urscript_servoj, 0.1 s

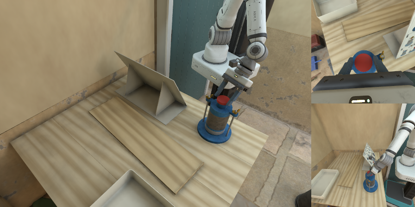R joints -58 20 117 -52 38 -77, 420 378 217, 55 -3 -84, -6 -100 -1, 63. Torso joints 574. Base. Camera 1021 757 778, -41 -62 -67, -84 55 0
servoj([-1.0166, 0.3442, 2.0436, -0.9046, 0.6566, -1.3520])
rq_move(109)
set_torso([0.574])
set_base([0.000, 0.000, 0.0000])

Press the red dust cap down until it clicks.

servoj([-1.0142, 0.3364, 2.0423, -0.8935, 0.6606, -1.3667])
rq_move(95)
